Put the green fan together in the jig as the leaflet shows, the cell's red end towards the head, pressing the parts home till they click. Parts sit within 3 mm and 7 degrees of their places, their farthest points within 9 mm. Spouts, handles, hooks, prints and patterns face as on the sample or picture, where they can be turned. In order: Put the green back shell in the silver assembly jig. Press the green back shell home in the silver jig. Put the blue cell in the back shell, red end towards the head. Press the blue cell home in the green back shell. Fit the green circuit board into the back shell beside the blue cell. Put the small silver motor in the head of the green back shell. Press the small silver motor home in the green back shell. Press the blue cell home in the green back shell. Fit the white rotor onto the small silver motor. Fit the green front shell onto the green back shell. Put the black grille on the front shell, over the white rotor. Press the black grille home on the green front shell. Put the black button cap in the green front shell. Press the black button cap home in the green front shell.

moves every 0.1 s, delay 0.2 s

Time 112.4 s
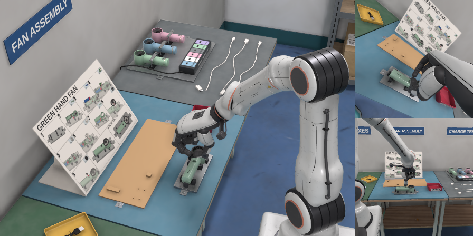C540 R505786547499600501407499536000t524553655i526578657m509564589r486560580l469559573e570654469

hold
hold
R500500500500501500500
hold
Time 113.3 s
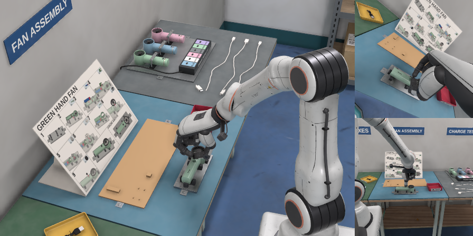C540 R505787547500600500407500537000t524553655i526578657m509564589r486560580l469559573e570654470

R500505499499500500500
R500504499
R500503499
R500502499
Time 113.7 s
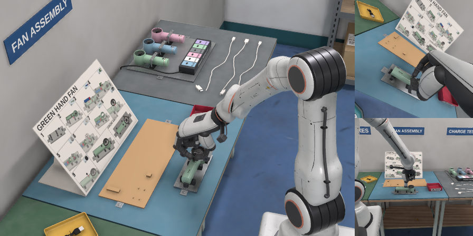C540 R505790546500600499407500537000t524553655i526578657m509564589r486560580l469559573e569654471

R501502500
hold
hold
hold
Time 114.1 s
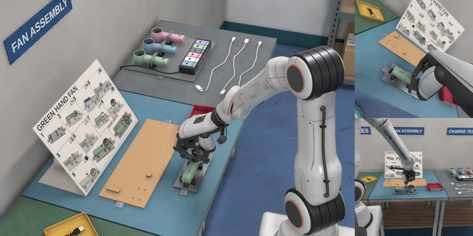C540 R505791546500600499407500537000t524553655i526578657m509564589r486560580l469559573e568655473

Rt500503498i500497498
Rt500500499i500499500
Rt500499500i500501500
Rt500498500i500502500
Rt500497501i500503500
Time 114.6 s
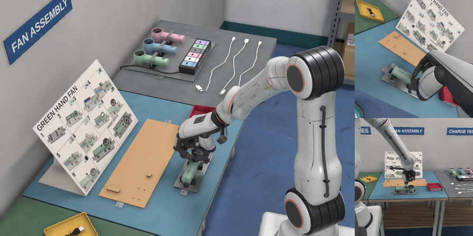C540 R505791546500600499407500537000t524553655i526578657m509564589r486560580l469559573e568655473

Rt500497500i499504500m500499505r500499502l501498503
Rt500499500m500498510r500496505l501496504
Rm500497511r500498508l501498507
R500498499m500497506r500499506l500499505
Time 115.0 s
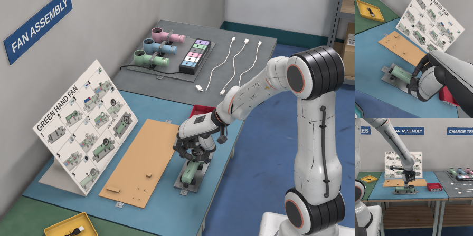C540 R505791546500600499407500537001t524550655i526582657m509564590r486560580l469559573e568655473

R500495499m500499505r500500504
R500495500t500506500i501494500m499501506r500500506l501499505
Rt500505500
R501500500501499500500t500505500i501494499r500500504l501500504
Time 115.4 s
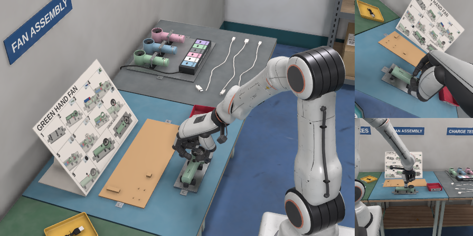C540 R505790546500600499407500537000t524550655i525584657m509560600r486557588l469556580e569655472

Rt500504500i500494499m500501501
R501501499501500500500
R500503499t500504500i500497500
R500505499t501504497i501495497m500501499r500500499l500500499
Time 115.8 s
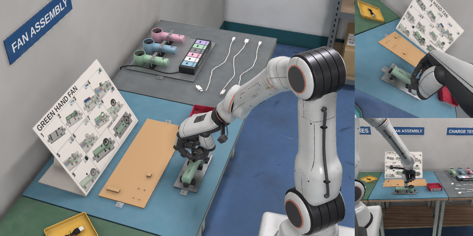C540 R506790546500600500407500536000t524556655i526577657m509561605r486557594l470555585e569654472

R501507500t501502498i501497498m500500495r500500496l501500496
R501507499i500496499
R501508499t501508496i502491496m500500495r500500496l501501496
R502510499t502516492i503485492m500500496r500500496l500501497
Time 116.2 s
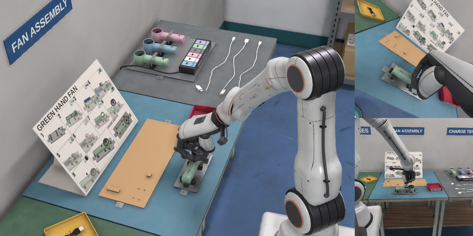C540 R505791546500600501407500536000t525558654i527575656m509562603r486557592l470555583e568655473

R502512498t503520490i504482490m500500496r500500496l500501496
R502514498m500500496r500501496
R502516498t503519491m500500496r500501496l501501497
R502518497i503483492m500500496r499501496l501501497
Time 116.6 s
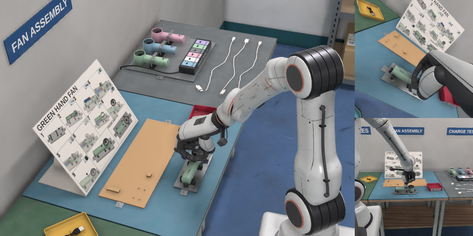C540 R505792547499600501407499537000t524558653i527573654m509562597r486557587l470557578e568655473

Rm500500496r499501496l500501497
Rm500501497l500501497
Rm500501497r500502498l500501498
Rm500502498
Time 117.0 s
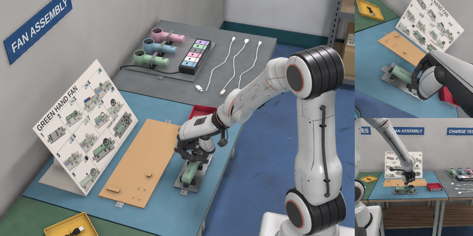C540 R505792547499600501407498537000t525558652i528573653m509562592r486558582l470558574e568655474

R502514497t502517493i502486494m500501500r500501500l500501500
R502509498t501508497i500494498m500499507r500498503l501499502
R502503498t500499501i499504502m499501510r500498509l501497508
R502497499t500495502i498508503m499499513r500499507l501497510
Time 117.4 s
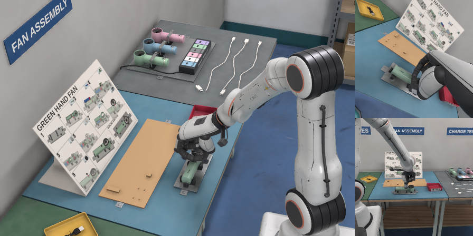C540 R505792547499600501407499537000t525558652i528573653m509564589r486559580l469559573e568655474

R501490500t500492502i498510503r500499505
R500484501t500487502i498514502m500498506r500500503l500499505
R501480501m500500502r500500503l500500502
R502477502t500493500i499506500m500500501r500500503
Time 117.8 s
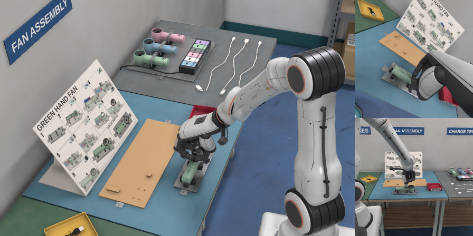C540 R506790547500600501407500536000t524554654i526580656m509562603r486557589l470556582e569655472

R503476503r500500503
R504479503
R505484504
R504488504
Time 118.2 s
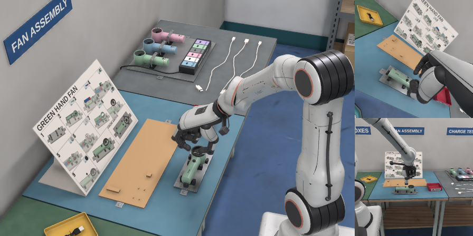C540 R506781547500600501407499536011t524543654i525590657m509562605r486557592l469556584e572653466

R502493502
R501497500
hold
R500500500
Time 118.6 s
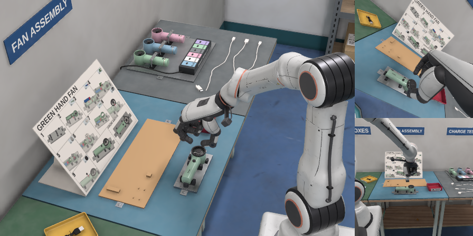C540 R508775549500600501407499536012t524543654i525590657m509562605r486557593l469556584e573653463

hold
hold
hold
hold
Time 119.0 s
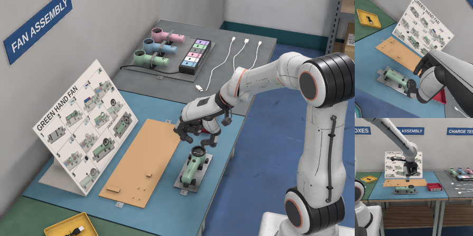C540 R508775549500600501407500536012t524543654i525590657m509562605r486557593l469556584e573653463

hold
R500500500
hold
hold
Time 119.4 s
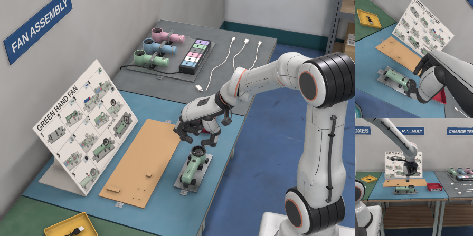C540 R508775549500600501407500536012t524543654i525590657m509562605r486557593l469556584e573653463

done
